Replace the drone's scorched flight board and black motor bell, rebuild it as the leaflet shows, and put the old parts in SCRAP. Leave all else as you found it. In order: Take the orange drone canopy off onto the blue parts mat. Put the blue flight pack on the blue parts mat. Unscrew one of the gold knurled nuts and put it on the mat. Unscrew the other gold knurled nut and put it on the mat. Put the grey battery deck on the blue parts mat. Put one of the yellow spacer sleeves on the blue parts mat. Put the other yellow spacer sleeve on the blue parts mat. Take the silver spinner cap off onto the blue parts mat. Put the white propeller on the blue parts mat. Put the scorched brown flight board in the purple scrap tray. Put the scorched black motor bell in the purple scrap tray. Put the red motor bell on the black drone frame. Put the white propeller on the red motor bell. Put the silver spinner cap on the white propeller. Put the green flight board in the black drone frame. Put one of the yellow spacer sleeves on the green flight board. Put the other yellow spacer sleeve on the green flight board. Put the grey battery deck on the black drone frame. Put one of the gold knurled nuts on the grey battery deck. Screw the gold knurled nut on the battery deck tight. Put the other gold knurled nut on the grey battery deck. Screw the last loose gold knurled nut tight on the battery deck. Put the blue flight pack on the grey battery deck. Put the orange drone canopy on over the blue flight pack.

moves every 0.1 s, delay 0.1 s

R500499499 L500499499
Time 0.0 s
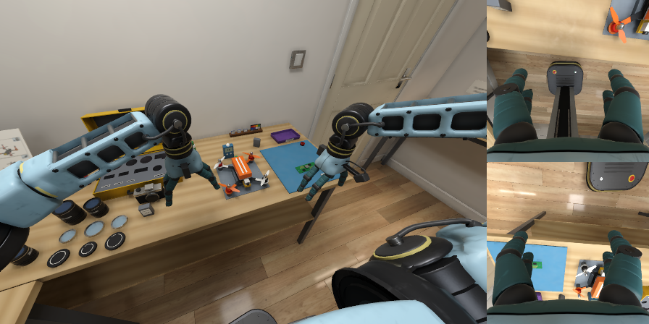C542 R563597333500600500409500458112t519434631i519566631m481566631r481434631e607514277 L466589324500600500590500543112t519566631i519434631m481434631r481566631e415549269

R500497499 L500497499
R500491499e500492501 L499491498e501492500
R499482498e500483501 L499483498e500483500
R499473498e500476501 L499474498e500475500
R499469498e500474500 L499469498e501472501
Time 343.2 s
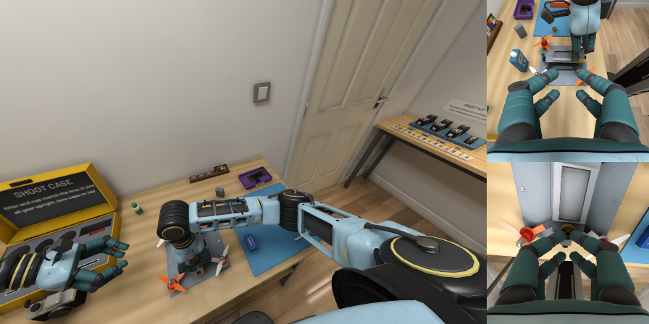C541 R465640295504600493588500547006t518489631i519511631m481510631r481489631e538596311 L423615287572562532541500409025t519521631i519479631m481479631r481521631e381562195

hold
hold
Rt500499500i500500499
Ri500502500
R502500500500496500500i500502500
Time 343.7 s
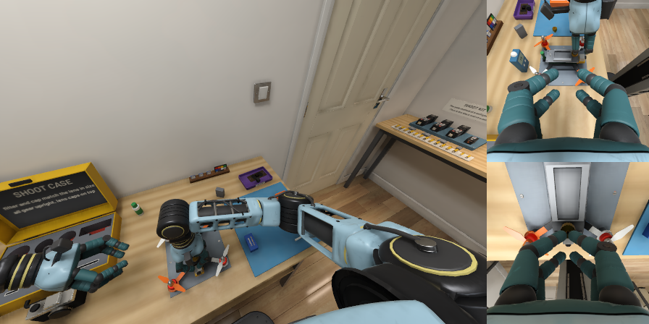C541 R465639294503600492592500540002t519491631i519508631m481510631r481489631e538596310 L423615287572562532541500409025t519521631i519479631m481479631r481521631e381561195

R504500502500476500500
R507499504501453500500
R508499507501436500500
R508500508500430500500e498479514
R505500509500429500500e498478514
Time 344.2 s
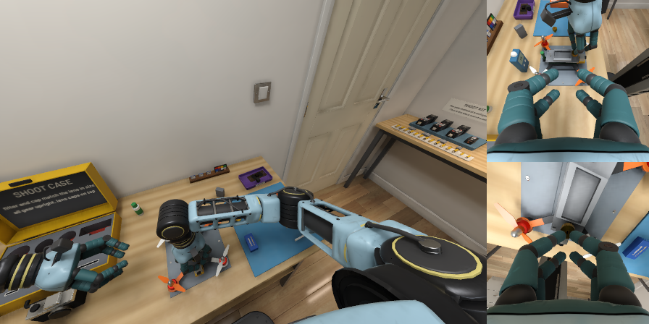C541 R467639295506600495565500576004t519490631i519510631m481510631r481489631e538593313 L423615287572562532541500409025t519521631i519479631m481479631r481521631e381562195

R503500510500429500500e497478513
R501499510500429500500
R499499510500428500500
R497499509500428500500
R495500508500428500500
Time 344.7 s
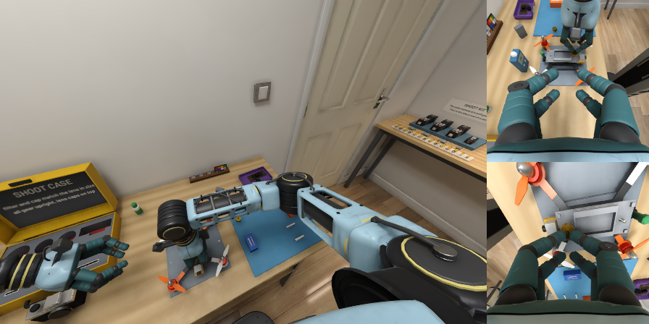C541 R468639300508600503463500593004t519490631i519510631m481510631r481489631e537584318 L423615287572562532541500409025t519521631i519479631m481479631r481521631e381561195

R493500506500429500500e496482507
R492499504500429500500e496483506
R491499502501429500500e496482506
R491499499500428500500
R491499497500428500500
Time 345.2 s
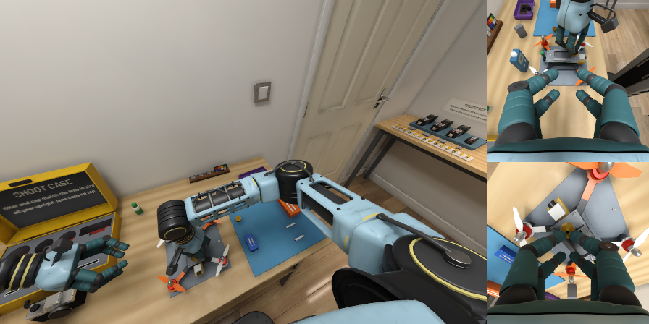C541 R464639303501600509401500510004t519490631i519510631m481510631r481489631e536577321 L423615287572562532541500409025t519521631i519479631m481479631r481521631e381561195

R492499495500428500500
R493500493500429501500
R495500492500429501500
R496499491500429500500e497489502
R498499490501428500500e496488502
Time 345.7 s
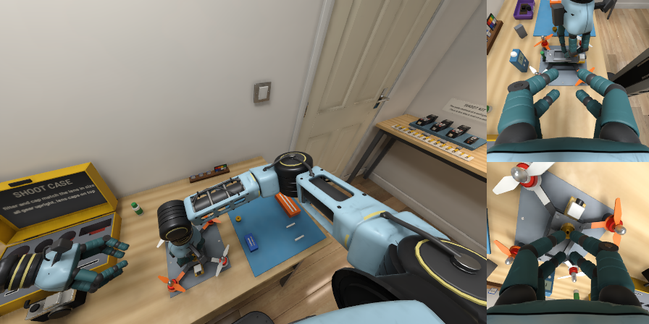C541 R460639301493600505445500417004t519490631i519510631m481510631r481489631e535572322 L423615287572562532541500409025t519521631i519479631m481479631r481521631e381561195

R501499489500428500500e497489502
R503500489500428500500
R505500490500428500500
R507499491500429500500
R509499493500429500500
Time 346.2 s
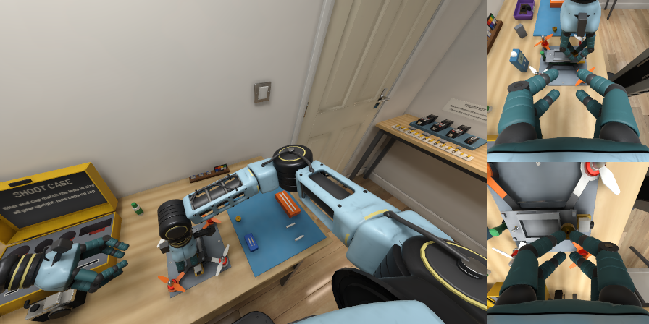C541 R460639296493600496549500413004t519490631i519510631m481510631r481489631e534568323 L423615287572562532541500409025t519521631i519479631m481479631r481521631e381561195

R510499494500428500500e496493500
R511500496500428500500e496493500
R511500498500432501500e496493500
R509505499500453501500
R505508499500480500500
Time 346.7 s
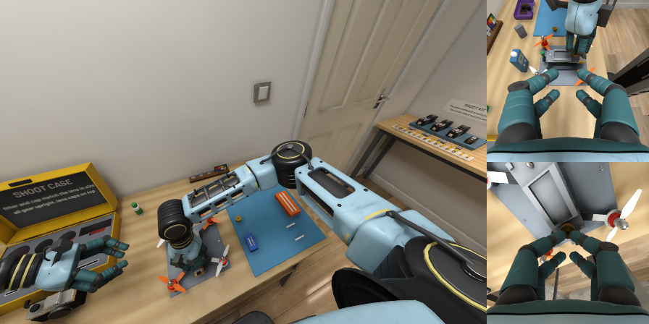C541 R464639294500600492600500502004t519490631i519510631m481510631r481489631e533565323 L423615287572562532541500409025t519521631i519479631m481479631r481521631e381561195

R499508500500517500500
R494507500500546500500
R491507502499564500500t499500501
R491506504498571500500i500501501e502509499
R492506506498573501500
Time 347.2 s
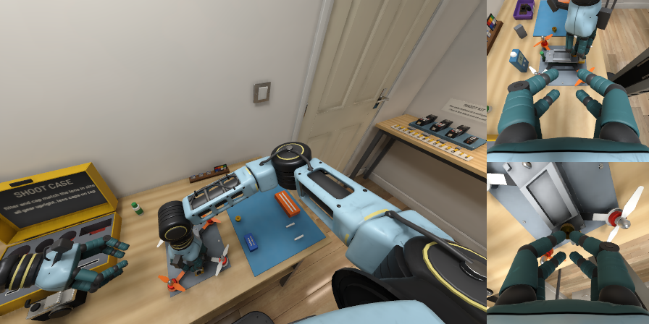C541 R462640294498600493598500479004t519490630i519510630m481510631r481489631e533567324 L423615287572562532541500409025t519521631i519479631m481479631r481521631e381562196

R494507507499573501500t500499501
R496507508499573501500i500500501
R497507510499573501500
R500507511498573501500t501498501e503511498
R502507511499573501500
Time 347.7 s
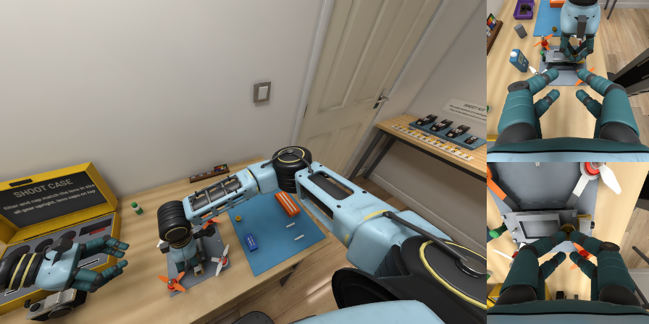C541 R459640297492600499527501404004t518490631i519511631m481510631r481489631e534569323 L423615287572562532541500409025t519521631i519479631m481479631r481521631e381562196

R504507510499573501500
R506507510500573501500i500500502
R509507508500573501500t500498502
R511507507500574501500i500501502e504515496
R512507505501574501500e504514496
